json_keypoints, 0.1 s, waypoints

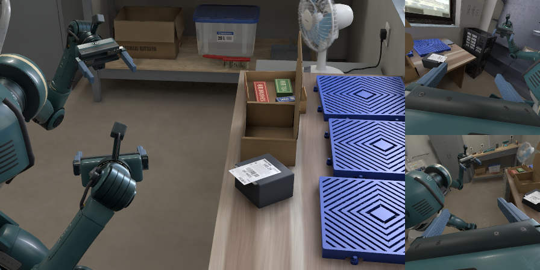R 383 -131 304, -25 93 -26, 97 26 -1, 110. L 295 300 293, 57 -78 -25, -81 -58 -1, 110. Base. Camera 662 -1161 948, -8 86 -50, 100 8 -2
{"right": {"points": [412.8, -242.7, 335.3, 319.9, -147.4, 305.0, 445.6, -114.1, 303.5]}, "left": {"points": [226.6, 393.9, 322.7, 241.9, 261.8, 291.9, 347.5, 337.7, 293.4]}, "base": [0.0, 0.0, 0.000]}

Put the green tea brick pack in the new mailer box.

{"right": {"points": [412.9, -242.8, 335.3, 320.0, -147.5, 305.0, 445.6, -114.2, 303.5]}, "left": {"points": [229.6, 390.4, 321.7, 245.3, 258.3, 291.1, 350.8, 334.2, 293.7]}}
